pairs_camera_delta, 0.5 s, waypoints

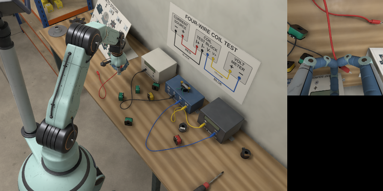R -134 -135 1510, 2 57 82, -2 -82 57, 0, tips 0 -1 130, 8 7 131, -7 2 130. Base. Camera 1173, 0 -64 -77

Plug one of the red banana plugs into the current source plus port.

position x=+117 y=+42 z=+12 rotation rx=+2.3 ry=+24.4 rz=+27.2 grip=+27 thumb thumb_x=+0 thumb_y=+20 thumb_z=-21 index index_x=-28 index_y=-19 index_z=-33 middle middle_x=+26 middle_y=-13 middle_z=-32
